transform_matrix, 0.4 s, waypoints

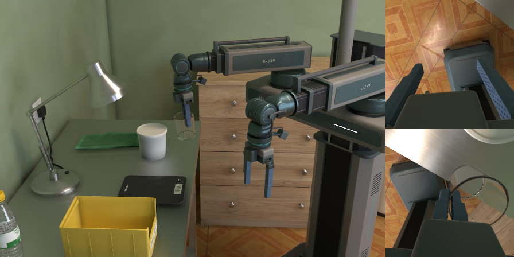R 385 -368 130, -10 1 -99, -30 -95 2, 4. L 525 111 129, 0 0 -100, -13 -99 0, 80. Camera 1428 888 873, -59 -69 -42, -76 65 -2
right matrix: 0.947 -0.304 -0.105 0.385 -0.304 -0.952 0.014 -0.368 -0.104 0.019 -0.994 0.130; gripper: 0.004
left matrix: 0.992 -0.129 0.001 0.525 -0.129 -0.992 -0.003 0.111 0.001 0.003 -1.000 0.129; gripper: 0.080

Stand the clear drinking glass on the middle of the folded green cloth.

right matrix: 0.933 -0.356 -0.046 0.387 -0.357 -0.934 -0.022 -0.456 -0.035 0.036 -0.999 0.130; gripper: 0.000
left matrix: 0.992 -0.129 0.001 0.525 -0.129 -0.992 -0.002 0.111 0.001 0.002 -1.000 0.129
